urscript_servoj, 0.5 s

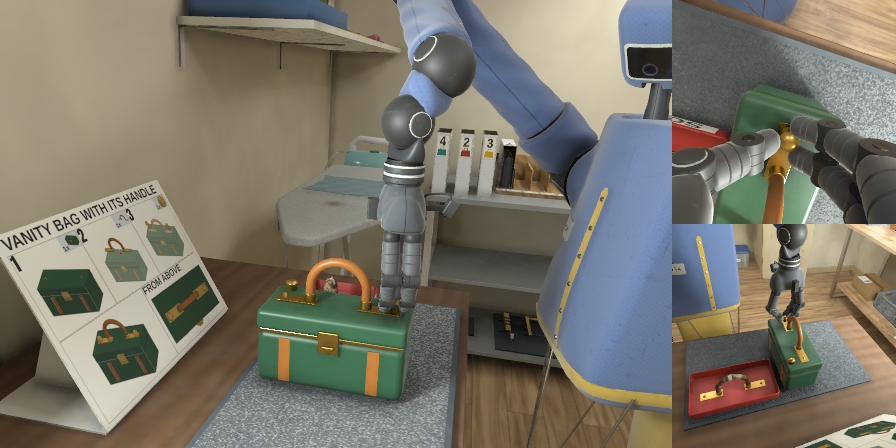R joints 133 -3 -103 112 -57 34 114, 488 253 163, 0 1 -100, -12 99 1, 7, tips 0 -15 176, 15 15 177, -15 15 178. Torso joints 488. Camera 497 1051 496, 10 -96 -27, -99 -12 5
servoj([2.3273, -0.0530, -1.7925, 1.9533, -1.0033, 0.5927, 1.9811])
rq_move(243)
set_thumb([0.000, -0.015, 0.176])
set_index([0.015, 0.015, 0.177])
set_middle([-0.015, 0.015, 0.178])
set_torso([0.488])

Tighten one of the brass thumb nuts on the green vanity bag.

servoj([2.2683, -0.0462, -1.7302, 1.9466, -1.0993, 0.5702, 2.6794])
rq_move(255)
set_thumb([0.000, -0.012, 0.175])
set_index([0.015, 0.012, 0.177])
set_middle([-0.015, 0.011, 0.177])
